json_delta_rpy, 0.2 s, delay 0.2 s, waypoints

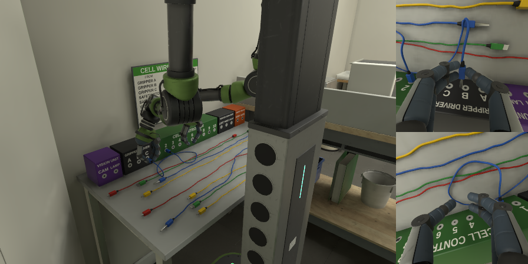R 422 -118 880, 6 10 -99, 20 97 11, 22, tips 0 -20 145, 12 19 146, -12 19 146. L 423 123 877, 4 -10 -99, 3 99 -10, 8, tips 0 14 145, 12 -12 146, -12 -12 146. Base. Camera -419 670 1397, 65 -65 -38, -71 -70 -2

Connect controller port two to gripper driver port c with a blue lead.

{"right": {"position": {"x": -19.3, "y": -51.8, "z": 2.0}, "rotation": {"roll": 0.0, "pitch": 0.1, "yaw": -10.0}, "thumb": {"thumb_x": 0.0, "thumb_y": 0.3, "thumb_z": 0.0}, "index": {"index_x": 0.0, "index_y": 0.6, "index_z": 0.0}, "middle": {"middle_x": 0.0, "middle_y": 0.1, "middle_z": 0.5}}, "left": {"position": {"x": 8.9, "y": -34.5, "z": -16.2}, "rotation": {"roll": -0.3, "pitch": 0.1, "yaw": 0.5}, "grip": 0.00, "thumb": {"thumb_x": 0.0, "thumb_y": -8.5, "thumb_z": -3.0}, "index": {"index_x": 0.0, "index_y": 8.0, "index_z": -3.0}, "middle": {"middle_x": 0.0, "middle_y": 6.0, "middle_z": -2.0}}, "base": {"forward": 0.0, "left": 0.7, "turn_left": 0.0}}
